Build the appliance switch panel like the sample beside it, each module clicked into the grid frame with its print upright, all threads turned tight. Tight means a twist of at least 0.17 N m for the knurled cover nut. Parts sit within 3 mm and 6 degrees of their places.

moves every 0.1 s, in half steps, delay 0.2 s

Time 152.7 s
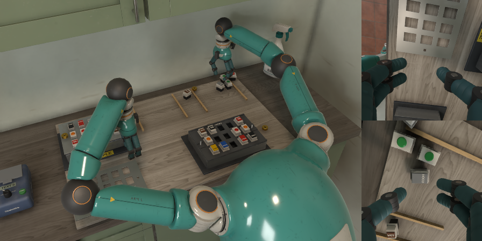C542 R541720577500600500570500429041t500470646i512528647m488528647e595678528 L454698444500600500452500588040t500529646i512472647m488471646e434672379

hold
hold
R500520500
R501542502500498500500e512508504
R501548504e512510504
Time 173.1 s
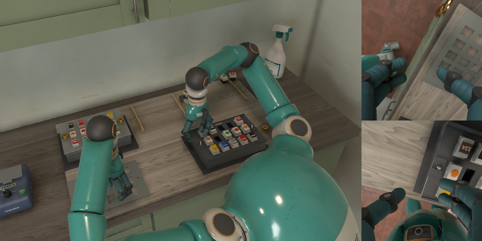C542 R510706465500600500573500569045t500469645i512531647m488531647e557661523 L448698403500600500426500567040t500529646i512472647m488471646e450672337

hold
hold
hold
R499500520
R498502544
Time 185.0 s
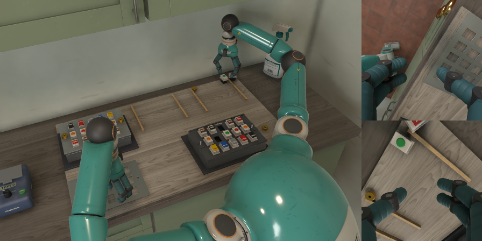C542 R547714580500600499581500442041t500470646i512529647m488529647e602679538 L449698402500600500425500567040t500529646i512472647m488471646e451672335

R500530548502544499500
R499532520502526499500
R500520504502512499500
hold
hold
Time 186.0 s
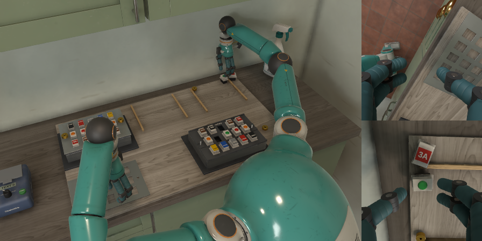C542 R547726594500600500545500411041t500470646i512529647m488529647e596683540 L448698402500600500425500567040t500529646i512472647m488471646e451672335

hold
hold
Rt500505500i500495500m500495500
Rt500508500i500492500m500492500
Rt500505499i500496499m500496499
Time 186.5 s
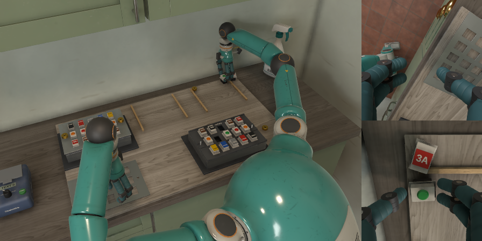C542 R547732594500600500543500410041t500471646i512529647m488528647e597684540 L449698402500600500425500567040t500529646i512472647m488471646e451672335

Rt500503500i500497500m500497500
Rt500501500i500494500
Rt500500501i500495500m500499500
Rt500502499i500499499m500498499
Rt500508497i500497498m500495498
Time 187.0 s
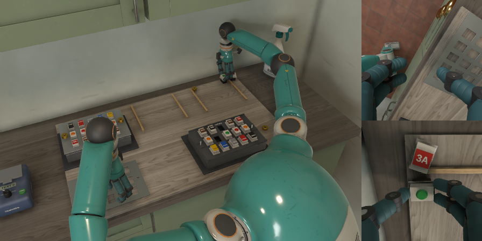C542 R547731594500600500543500410030t500475646i512522647m488523647e597684540 L449698402500600500425500567040t500529646i512472647m488471646e451672335

Rt500513495i500493497m500491497
Rt500514495i500490497m500490497
Rt500513496
hold
R500496500
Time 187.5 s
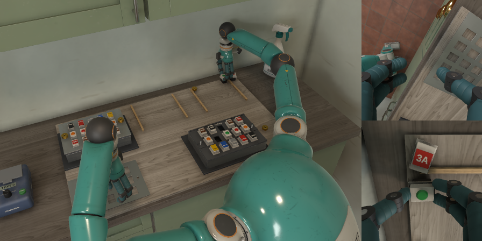C542 R547731594500600500543500410027t500478645i512522646m488522646e597684540 L449698402500600500425500567040t500529646i512472647m488471646e451672335

R500480500t500512496
R499458498
R499432496
R498414490
R495424461500502500500
R490444431
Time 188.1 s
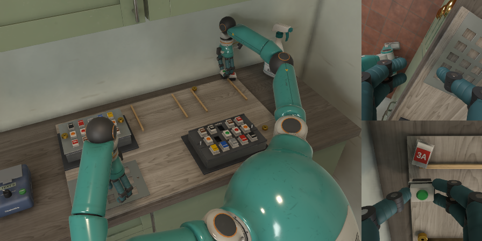C542 R547720594500600500543500410027t500478645i512522646m488522646e594680539 L449698402500600500425500567040t500529646i512472647m488471646e451672335

R488470410
R486490400
R484500395497502499500
R483502393
R483502393
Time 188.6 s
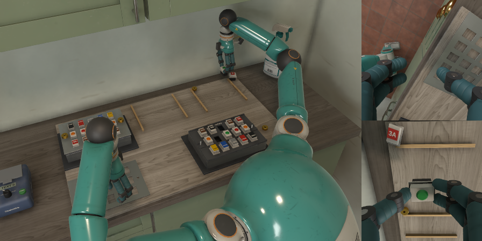C542 R544710572500600501543501410027t500478645i512522646m488522646e605678537 L449698402500600500425500567040t500529646i512472647m488471646e451672335

R484500395
R483500393496502501500e512490493
R483502393
R483500393
R481500393
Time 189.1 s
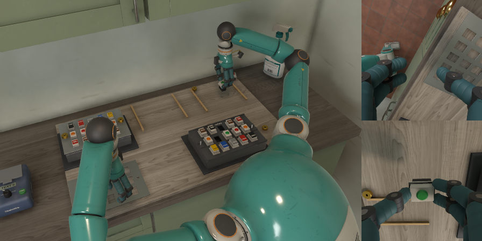C542 R540710543500600501541501409027t500478645i512522646m488522646e610676535 L449698402500600500425500567040t500529646i512472647m488471646e451672335

R481500393497502499500
R483502393
R483500393e463478500
R483500393
R481500393498502501500
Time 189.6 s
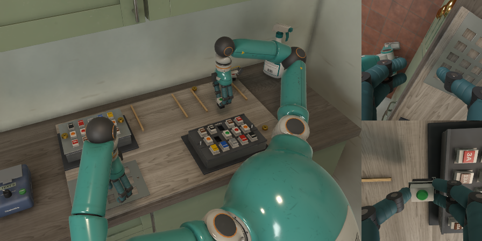C542 R536710514500600500540500408027t500478645i512522646m488522646e602673535 L449698402500600500425500567040t500529646i512472647m488471646e451672335

R482502395
R485510403
R487520415
R490530448
R496534480
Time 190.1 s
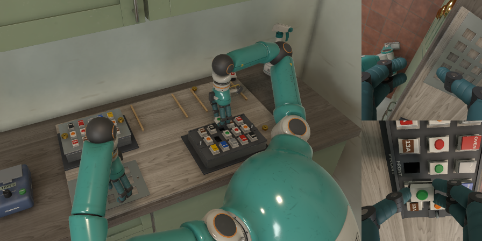C542 R532712486500600500539500408027t500478645i512522646m488522646e586666534 L449698402500600500425500567040t500529646i512472647m488471646e451672335

R499522498
R500508500
R500500500498500501500e506496498
hold
hold
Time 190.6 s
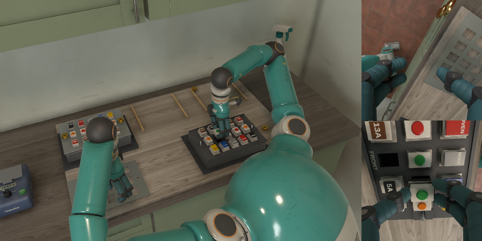C542 R531717481500600499539499408027t500478645i512522646m488522646e583667534 L449698403500600500425500567040t500529646i512472647m488471646e451672335

R501500504499498498500
R502498506499494496500
R501500504
R501504502
R500506500
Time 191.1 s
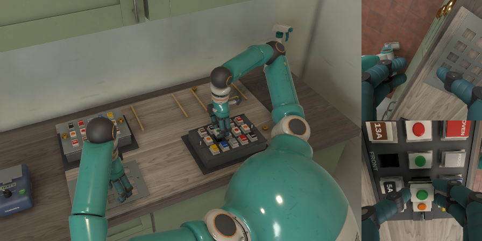C542 R531717482502600498541498409027t500478645i512522646m488522646e584667534 L449698402500600500425500567040t500529646i512472647m488471646e451672335

R500506500
R500510500
R500512500
hold
hold
